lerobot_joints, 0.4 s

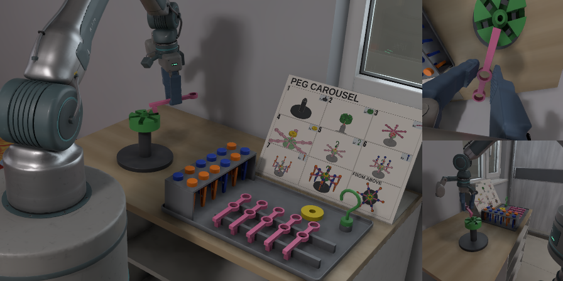R joints -8 46 83 -7 47 56, 678 73 183, 7 -7 -99, 68 73 -1, 27. Torso joints 243. Base. Camera -744 -704 835, 82 37 -44, 43 -90 3
{"j1.pos": -8.3, "j2.pos": 46.2, "j3.pos": 83.5, "j4.pos": -6.5, "j5.pos": 47.0, "j6.pos": 55.6, "grip.pos": 31, "t1.pos": 242.9, "forward.pos": 0.0, "left.pos": 0.0, "turn_left.pos": 0.0}

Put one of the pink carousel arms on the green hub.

{"j1.pos": -8.0, "j2.pos": 47.5, "j3.pos": 84.3, "j4.pos": -5.6, "j5.pos": 44.3, "j6.pos": 55.4, "grip.pos": 21, "t1.pos": 242.9, "forward.pos": 0.0, "left.pos": 0.0, "turn_left.pos": 0.0}
